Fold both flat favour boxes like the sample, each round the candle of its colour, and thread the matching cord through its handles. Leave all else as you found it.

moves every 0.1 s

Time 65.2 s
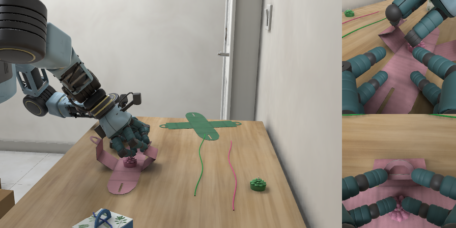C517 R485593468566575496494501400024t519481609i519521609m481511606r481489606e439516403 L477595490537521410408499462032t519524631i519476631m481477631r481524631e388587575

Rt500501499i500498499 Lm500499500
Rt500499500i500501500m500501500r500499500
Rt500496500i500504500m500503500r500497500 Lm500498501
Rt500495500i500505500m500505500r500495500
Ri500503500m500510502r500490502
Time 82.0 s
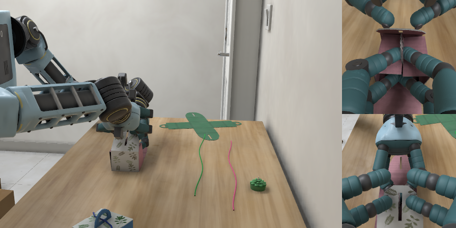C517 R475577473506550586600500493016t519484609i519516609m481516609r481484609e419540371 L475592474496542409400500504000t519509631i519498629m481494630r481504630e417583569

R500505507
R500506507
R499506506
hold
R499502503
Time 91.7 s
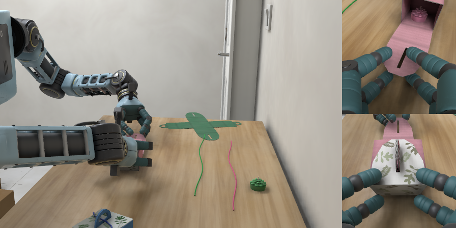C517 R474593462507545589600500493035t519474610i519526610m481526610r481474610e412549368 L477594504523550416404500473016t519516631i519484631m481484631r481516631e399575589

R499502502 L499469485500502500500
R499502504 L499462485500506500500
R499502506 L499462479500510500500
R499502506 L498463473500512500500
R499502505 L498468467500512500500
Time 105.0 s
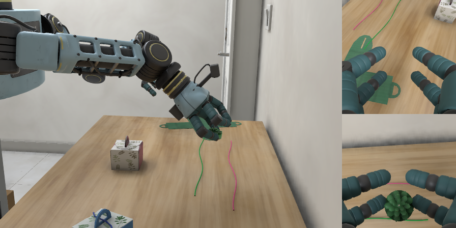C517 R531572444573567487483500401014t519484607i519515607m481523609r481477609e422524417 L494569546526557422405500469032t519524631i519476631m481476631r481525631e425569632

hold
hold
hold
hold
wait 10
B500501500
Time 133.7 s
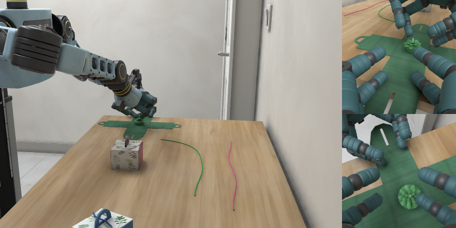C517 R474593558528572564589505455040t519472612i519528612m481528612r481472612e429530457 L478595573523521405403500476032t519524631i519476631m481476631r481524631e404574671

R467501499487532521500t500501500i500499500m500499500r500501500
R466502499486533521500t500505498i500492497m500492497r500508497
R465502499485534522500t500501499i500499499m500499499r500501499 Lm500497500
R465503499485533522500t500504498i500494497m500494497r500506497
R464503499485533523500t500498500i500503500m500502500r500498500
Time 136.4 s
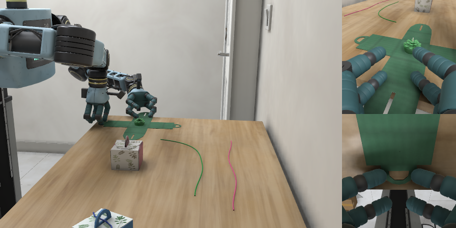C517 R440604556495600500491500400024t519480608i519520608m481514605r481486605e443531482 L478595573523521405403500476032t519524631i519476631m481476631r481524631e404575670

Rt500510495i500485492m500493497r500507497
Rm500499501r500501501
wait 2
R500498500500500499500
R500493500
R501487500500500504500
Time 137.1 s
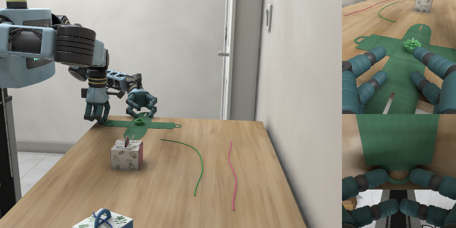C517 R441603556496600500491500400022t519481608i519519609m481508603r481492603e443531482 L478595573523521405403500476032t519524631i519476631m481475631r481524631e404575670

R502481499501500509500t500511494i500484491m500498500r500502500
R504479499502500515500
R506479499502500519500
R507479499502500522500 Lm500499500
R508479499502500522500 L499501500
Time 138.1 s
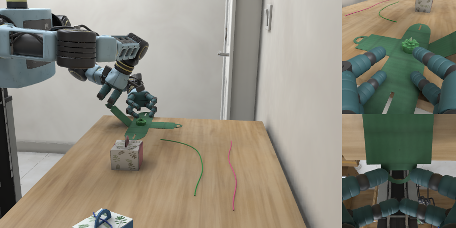C517 R447586555450587504492500400022t519481610i519519610m481507604r481493604e444532483 L478595573524521405403500476032t519524631i519476631m481475632r481523631e404574671

R541483496501501512500t500509495
R544490496501501511500m500501501r500499501
R540496496500500511500t500509495i500488494m500501501r500499501 L499502499m500502499
R533503496501500508500t500508495i500489494m500502501r500498501
R526507497500500505500t500508496i500489495m500502501r500498501
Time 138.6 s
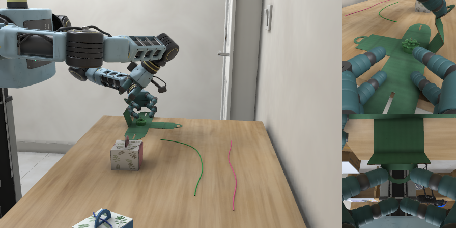C517 R463581554436577505491500400022t519481610i519519610m481509605r481491605e446534495 L478595573524521405403500476032t519524631i519476631m481475631r481524631e404574671

R510510498 Lm500502500
R495510499
R483511500 Lr500501501
R480511500
R485509500
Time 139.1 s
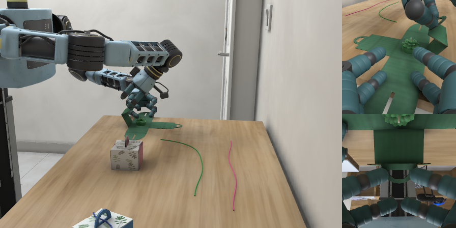C517 R462586554435576505491500400022t519481611i519519611m481510606r481490606e446536496 L478595573524521405403500476032t519524631i519476631m481475631r481524631e404574671

Rt500507496i500490495 Lm500503499
hold
Rm500501501r500499501
Lm500503499
Lr500501500
hold
Lm500504499
R498500498
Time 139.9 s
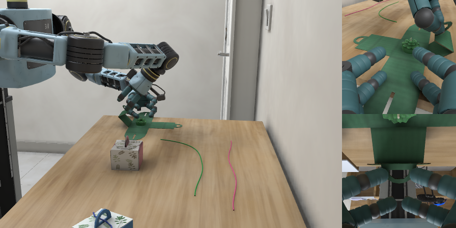C517 R461587554435576505491500400022t519481611i519519611m481511606r481489606e446537495 L478595573523521405403500476032t519524631i519476631m481475631r481524631e404574671

hold
hold
Lr500501499
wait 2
Rt500506496i500492495m500501500r500499500 Lr500501500
Rt500501498i500497497m500507502r500493502
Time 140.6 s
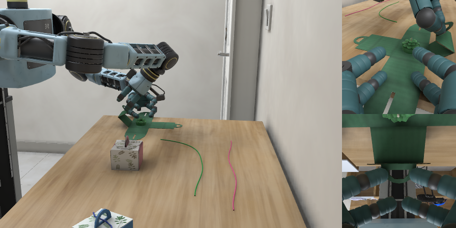C517 R460587554435576505491500400022t519481611i519519611m481511606r481489606e446537494 L478595573524521405403500476032t519524631i519476631m481476631r481524630e404574670

Rt500496499i500504499m500512503r500488503 Lm500504500
Rt500494500i500507500m500513503r500487503 Lr500501501
Rt500493500i500508500
Rt500494500i500505500
Ri500502500
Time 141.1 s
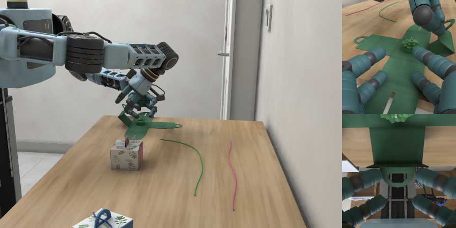C517 R460587554435576506491500400034t519475610i519525610m481524610r481476610e446537494 L478595573524521405403500476032t519524631i519476631m481476631r481525631e404574671

Rt500498500
R499498500
R499494499 Lm500504499
R499486499 Lr500500501
R499475499
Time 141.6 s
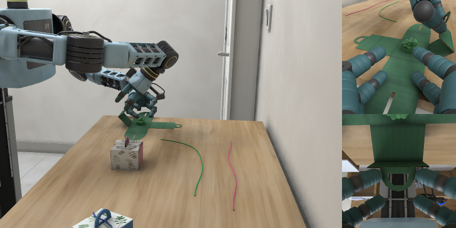C517 R460585554435576506491500400035t519475610i519525610m481525610r481475610e446536494 L478595573524521405403500476032t519524631i519476631m481476631r481525631e404574671

R506470499500500499500t500499500e501482502
R518472498500500496500e503476510 Lr500500499
R533484496499500490500t500499500e502476515
R545501495499500483500t500500501
R551517494498500476500t500500501
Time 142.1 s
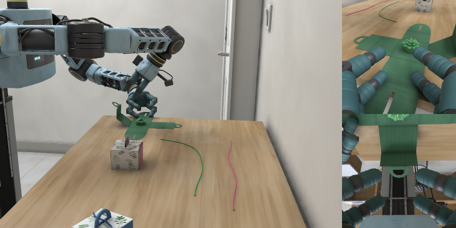C517 R469577553442581505491500400035t519475610i519525610m481525610r481475610e446528497 L478595573524521405403500476032t519524631i519476631m481476631r481524631e404574671

R554527494498500472500t500501500
R554533494497500470500t500500499 Lm500503499
R554535494497500469500 Lr500500501
R549533495497499470500
R543529495498499474500
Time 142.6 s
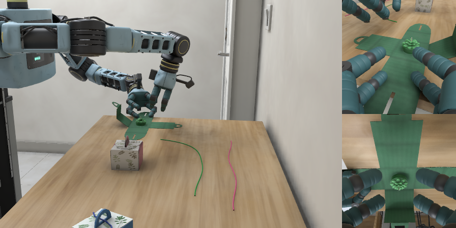C517 R490589552474596502490500400034t519475609i519525610m481525610r481475610e447528501 L478595573524521405403500476032t519524631i519476631m481476631r481524631e404574671

R531521496499499480500
R518513497
R507506498500500494500
hold
hold
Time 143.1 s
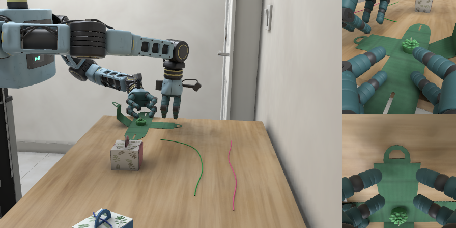C517 R501596550495600500491500400034t519475609i519525610m481525610r481475610e447529500 L478595573523521405403500476032t519524631i519476631m481476631r481524631e404574671

hold
R500510500
R502520501
R502524501 Lr500500499
R502521501
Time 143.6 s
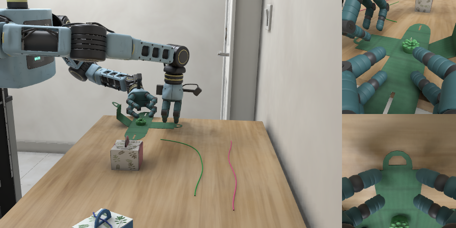C517 R501599551495600500491500400034t519475609i519525610m481525610r481475610e447532502 L478595573523521405403500476032t519524631i519476631m481476631r481524631e404574671

R500513500
hold
hold
hold
Rt500505500i500490500m500490499r500510499 Lr500500501
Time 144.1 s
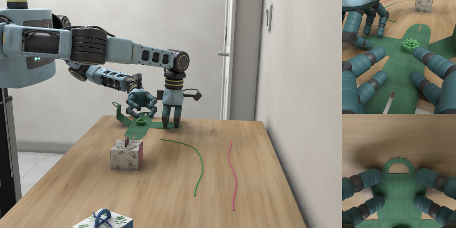C517 R502604551495600500491500400034t519475609i519525609m481525610r481475610e447533503 L478595573524521405403500476032t519524631i519476631m481476631r481524631e404574671

R499502500 L498502499
Rt500505500i500495500m500494500r500506500
R499503500i500501500m500496500r500504500
Rt500503498i500494497m500496497r500504497
R499503499t500506496i500488493m500491494r500509494
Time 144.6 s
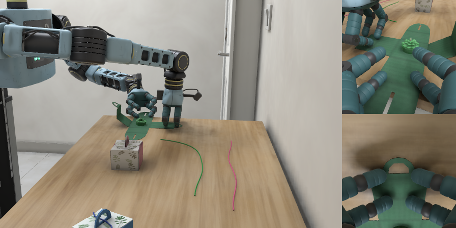C517 R502604551496600500491500400025t519479609i519520609m481514608r481486608e447533503 L478595573524521405403500476032t519524631i519476631m481476631r481524631e404574671

Rt500509494i500484490m500489491r500511491
Rm500492494r500508494
Rt500510494m500495497r500505497 Lr500501500
Rm500498500r500502500
R499500499500500498500i500484491
R499497499500500493500
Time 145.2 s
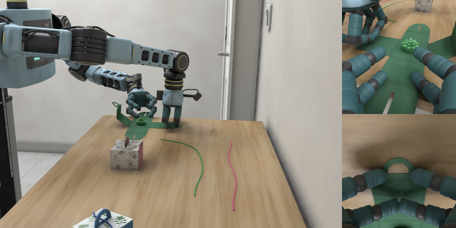C517 R502604551496600500491500400025t519479608i519520609m481506603r481494603e447533503 L478595573524521405403500476032t519524631i519476631m481476631r481524631e404574671

R498492499499500489500
R497486499499500486500t500509495i500485492m500500501r500500501 Lr500501500
R496483499499500484500t500510495i500484491m500499500r500501500
R495483499499500482500t500507496i500488493m500502501r500498501
R494485500499499480500t500505497i500491495m500504502r500496502
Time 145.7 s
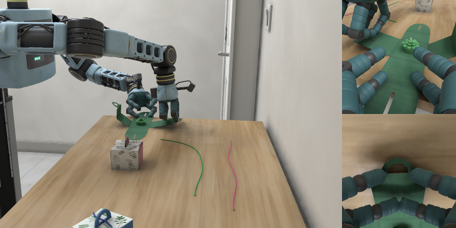C517 R502600551513599498491499400024t519479609i519519610m481507604r481493604e446527494 L478595573524521405403500476032t519524631i519476631m481476631r481524631e404574671

R493486500499500479500
R490485500499500479500
R486485501499500481500 Lm500503500
R483484501499499482500
R482484501499499484500t500507497i500490495m500499500r500501500 Lm500503500
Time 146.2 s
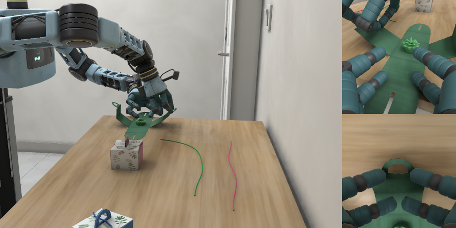C517 R499593551542591496491500400024t519479609i519519610m481510606r481489606e444518487 L478595573523521405403500476032t519524631i519476631m481477631r481524631e404574671

R475484502499500485500t500508496i500488493m500498498r500502498
R465485503499500488500i500487492m500497497r500503497
R458489503499500489500t500509494i500486490m500496497r500504497
R459495503499500489500t500510494i500484490m500496498r500504498 Lm500502500
R464502503499500491500t500511493i500484489
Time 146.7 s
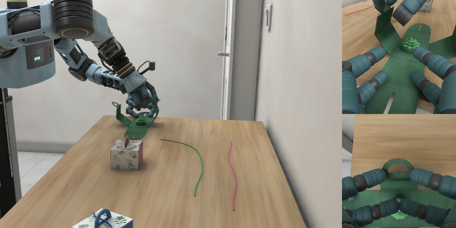C517 R486587552561579495492500400024t518479609i519519610m481507603r481493603e442513485 L478595573524521405403500476032t519524631i519476631m481477631r481525631e404574671

R470507502499500493500
R481510501 Lm500502500
R497511500
R511511499
R518512498t500509494i500486491m500500501r500500501 Lm500501500
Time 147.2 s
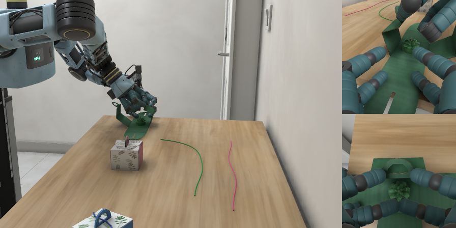C517 R480590553566575494491500400024t518479609i519519610m481507603r481493603e443515488 L478595573524521405403500476032t519524631i519476631m481477631r481524631e404574671

R516510498t500506496i500490494m500503502r500497502 Lr500499500
R510507499t500506497i500490495m500504503r500496503
Rt500505497i500491495m500504502r500496502
hold
Rt500506497m500501500r500499500
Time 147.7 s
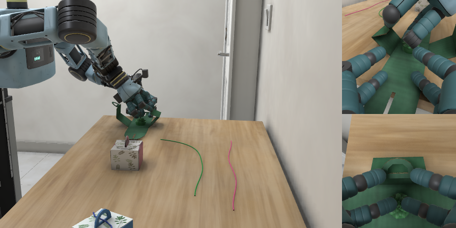C517 R484593552565576494491500400024t518479609i519519610m481510606r481490606e444516488 L478595573524521405403500476032t519524631i519476631m481477631r481524631e404574671

Rt500507497i500489494m500498499r500502499
Rt500506497i500491495 Lm500501500
Rt500502499i500497499m500499500r500501500
Rt500499500i500501500m500502501r500498501
Rt500496500i500503500m500505501r500495501
Rt500495501i500505500m500507501r500493501 Lm500500499
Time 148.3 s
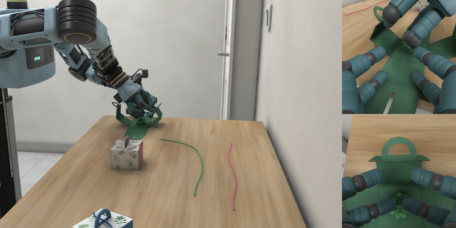C517 R484593553565576495492500400028t518477609i519521610m481512606r481488606e444516488 L478595573524521405403500476032t519524631i519476631m481476631r481524631e404574671

Rt500498500m500510501r500490501
Rm500509502r500491502
Ri500501499m500507502r500493502
R499499499m500505502
R499496499r500497501 Lm500501501
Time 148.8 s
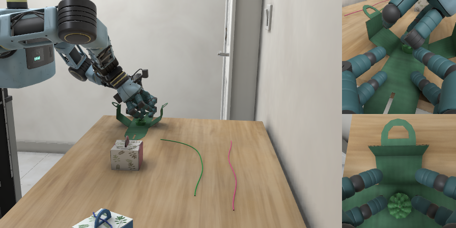C517 R484593553565576495492500400033t518476609i519525609m481522608r481478608e444516488 L478595573523521405403500476032t519524631i519476631m481476630r481524631e404574671

R499490499
R500480499 Lr500500501
R499471497
R498470486500496500500
R496474473499491500500
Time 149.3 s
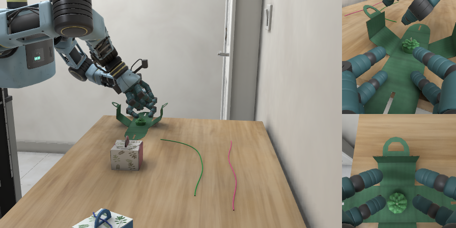C517 R484584550565576496494500400033t518476609i519525609m481524609r481476609e442512485 L478595573523521405403500476032t519524631i519476631m481476631r481524632e404574671

R494484468499480501500
R492492470499470502500
R492499476499463503500 Lm500499500
R492503481498460503500e464498450 Lr500500499
R492505483498459503500e465496459 L499501499
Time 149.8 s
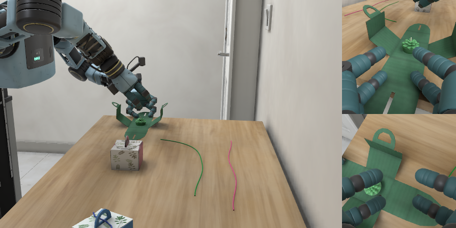C517 R482582541560577519532498405033t518476609i519525609m481524609r481476609e430509463 L478595573523521405403500476032t519524631i519476631m481476631r481524632e404574671

R492505484498459503500e468500466 L499498500
R493504484499459503500e471508469 L500495503
R494504484499459502500e476514474 L500491507
R494503485499458502500e482518479 L500487511
R494503487500460501500e489519486 L500486512
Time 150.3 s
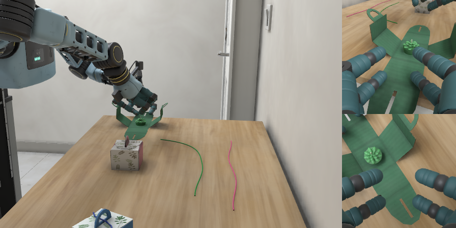C517 R478584534534581548583499444033t518476609i519525609m481524609r481476609e418512450 L478592576523522405403499476032t519524631i519476631m481475631r481524631e404573672

R495502492500471501500e495515492 L500489509
R496501496
L499498502
R498500500500498500500
R499500500500499500500
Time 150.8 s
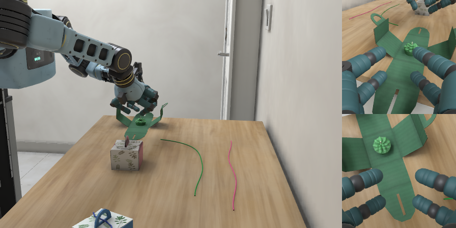C517 R477585533523581554592500461033t518476609i519525609m481524609r481476609e417516448 L478591577523521405403499476032t519524631i519476631m481475631r481524631e403571674

hold
R499499500
hold
R498502500503500499500 L497500499502500500500t500512500i500488500m500488500r500512500
R498508498509500497500 L493500498504500501500t500524500i500476500m500477500r500524500
R497515497516500494500 L489500496508500502500t500533500i500466500m500467500r500534500
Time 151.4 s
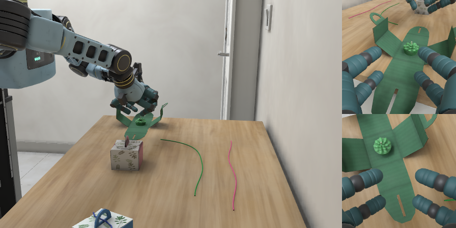C517 R477585533524579557592500462033t518476609i519525609m481524609r481476609e416518447 L477591577523523406403499476053t519536632i519466631m481466632r481534631e403570675

R497520495522500491500 L485500494510501502500t500527500i500468500m500468499r500533500
R497523494523500490500 L484501494511501502500t500518499i500478499r500522499
R498525493521500491500 L485501495510501502500t500509499
R499524494516501493500 L488501496508500502500
R499521496511501495500 L491500498507500501500
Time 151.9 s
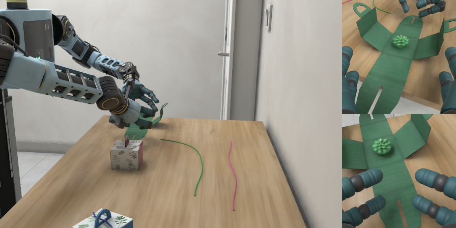C517 R476593532530558576593501462033t518476609i519525609m481524609r481476609e407535441 L472591575522536409403500476112t519565631i519434631m481435631r481565631e407562679

R499515498507501496500
R499509499
L498500500
hold
hold
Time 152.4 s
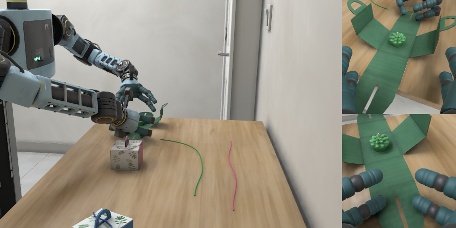C517 R476598531534550580592500461033t518476609i519525609m481524609r481476609e405540441 L470592575522540411403500477112t519566631i519434631m481434631r481566631e408559680

hold
Rr500500501
hold
Rm500501501 L500499499
L500499498
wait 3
Lm500503500r500497500
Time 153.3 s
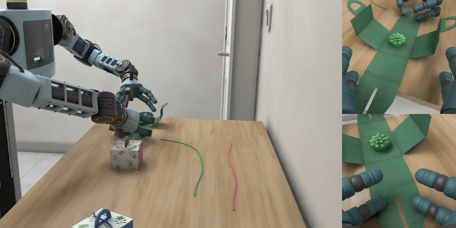C517 R476598531534550580592500461033t518476609i519525609m481524609r481476609e405540441 L471592574522540411403500477112t519566631i519434631m481434631r481566631e408560680

Rm500502501r500499501 L499500500m500508502r500492502
Lm500520505r500480505
Lm500520504r500480504
Lm500520503r500480503
Lm500520501r500480501
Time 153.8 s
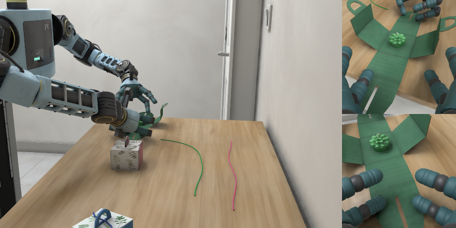C517 R476598531534550580592500461033t518476609i519525609m481524609r481476609e405540441 L470592574522540411403500477112t519566631i519434631m481458636r481542636e408560680

Lm500520500r500480500
Lm500520498r500480498
Lm500520497r500480497
Lm500517496r500483496
Lm500512496r500488496
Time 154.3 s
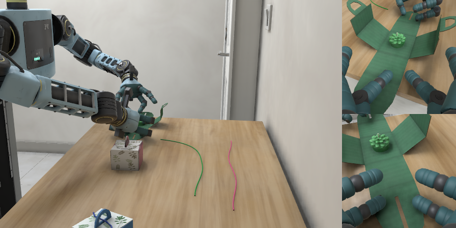C517 R476598531534550580592500461033t518476609i519525609m481524609r481476609e405540441 L470592574522540411403500477112t519566631i519434631m481484633r481516633e408560680

Lm500507498r500493498
Rm500503501 Lm500503499r500497499
hold
L498500495500500501500
L496500487501501501500
L496501480
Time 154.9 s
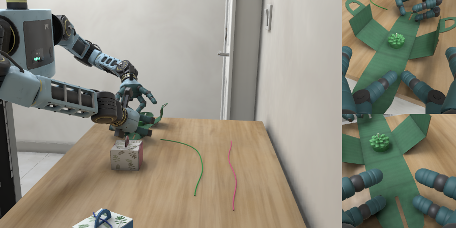C517 R476598531534550580592500461033t518476609i519525609m481524609r481476609e405540441 L470592573521540411403500477112t519566631i519434631m481490631r481510631e409561679

L498501476
L505501479
L516499484500501500500
L527498489500503500500
L534498491500506500500
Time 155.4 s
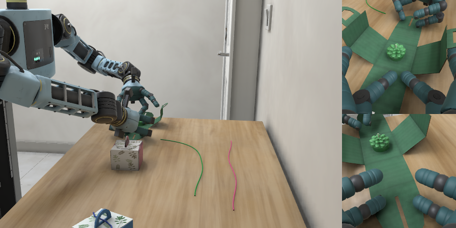C517 R476598531534550580592500461033t518476609i519525609m481524609r481476609e405540441 L474592565519541411402500479112t519566631i519434631m481490631r481510631e414568673

L532499489500511500500
L524500486500517500500
L512500485500520500500
Rr500498502 L503500487500520500500
Rm500502502 L493498491500515500500
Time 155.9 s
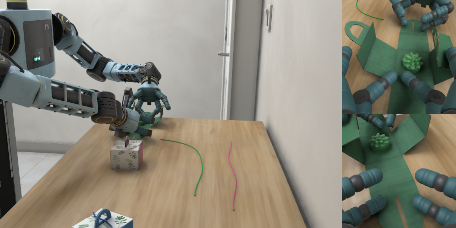C517 R476598531534550580592500461033t518476609i519525609m481524609r481476609e405540441 L483592561501541409400499498112t519566631i519434631m481490631r481510631e426574661

L484497496
L481495499
Rr500499501 L485493501
L491493501
R499501501
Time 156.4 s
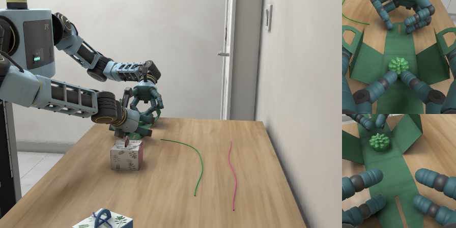C517 R476598531534550580592500461033t518476609i519525609m481524609r481476610e405540441 L477590559492541409400499508112t519566631i519434631m481490631r481510631e426573662

hold
hold
Rm500501501
Rr500499500
hold
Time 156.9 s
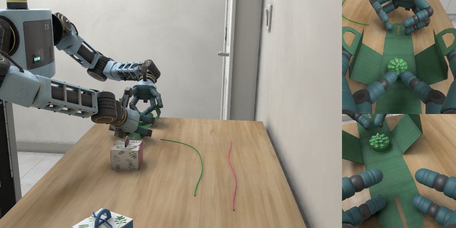C517 R476598531534550580592500461033t518476609i519525609m481524609r481476610e405540441 L477590559492541409400499508112t519566631i519434631m481490631r481510631e425573662

Lt500494501i500502500
Lt500485502i500506501
Lt500469504i500520505
Rm500501500 Lt500464502i500520505
Lt500466498i500520503
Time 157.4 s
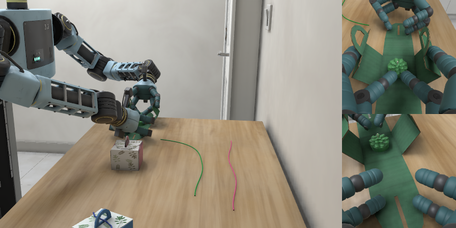C517 R477598531534550580592500461033t518476609i519525609m481524609r481476609e405540441 L477590559492541409400499508073t519537635i519448635m481490631r481510631e425573662

Lt500466492i500520502
Lt500468488i500520501
Lt500477491i500520499
Lt500498501i500520498
Lt500513508i500520497
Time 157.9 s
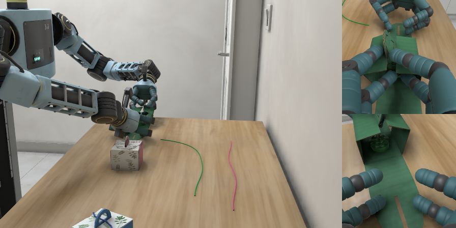C517 R477598531534550580592500461033t518476609i519525609m481524609r481476609e405540441 L477590559492541409400499508008t519496624i519472636m481490631r481510631e425573662

Lt499527511i500519496
Rm500501501 Lt499520507i500519494
Lt500503500i500517493
Rr500500501 Lt500492497i500510495
Lt501485494i500502497
